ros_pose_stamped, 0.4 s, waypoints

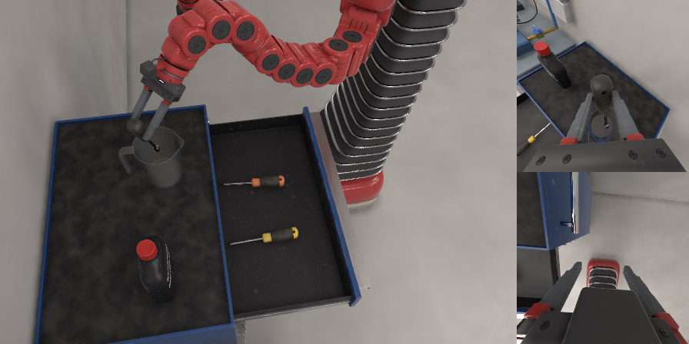R 592 53 225, 0 0 -100, 0 -100 0, 80. L 736 494 398, 58 39 -71, 71 -68 20, 33. Camera 586 1094 1177, -10 -50 -86, -99 16 2
right_pose: {position: {x: 0.5917, y: 0.0525, z: 0.2250}, orientation: {x: 1.000, y: 0.000, z: -0.001, w: 0.001}}
right_gripper: {position: 0.0800}
left_pose: {position: {x: 0.7363, y: 0.4937, z: 0.3983}, orientation: {x: -0.836, y: -0.397, z: -0.373, w: 0.057}}
left_gripper: {position: 0.0333}

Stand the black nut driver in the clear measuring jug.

right_pose: {position: {x: 0.5915, y: 0.0518, z: 0.2251}, orientation: {x: 1.000, y: 0.000, z: -0.001, w: 0.000}}
left_pose: {position: {x: 0.7358, y: 0.4901, z: 0.3053}, orientation: {x: -0.838, y: -0.396, z: -0.372, w: 0.053}}
left_gripper: {position: 0.0004}
